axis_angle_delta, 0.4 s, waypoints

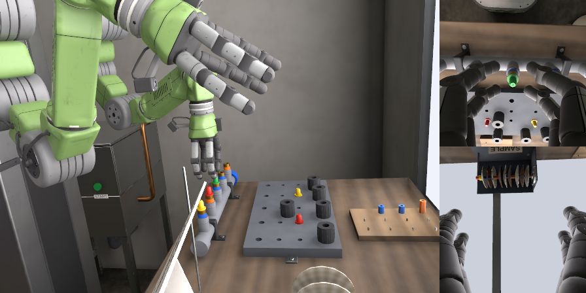R 567 -362 368, 82 0 -57, 0 100 0, 126, tips 18 -74 147, 18 74 147, -18 74 147, -18 -74 147. L 375 62 109, 0 0 -100, -2 100 0, 34, tips 18 25 147, 18 -25 147, -18 -24 147, -18 24 146. Base. Camera 613 -794 409, -22 94 -26, 97 20 -10

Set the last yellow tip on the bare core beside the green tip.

right position: 0.0 0.0 0.0; index: 0.0 0.0 0.0; middle: 0.0 0.0 0.0
left position: 14.2 5.6 -0.5; rotation: 0.42 0.89 -0.17 0.1; gripper: 3.4; thumb: 0.0 0.0 0.0; index: 0.0 0.0 0.0; middle: 0.0 0.0 0.0; ring: 0.0 0.0 0.0
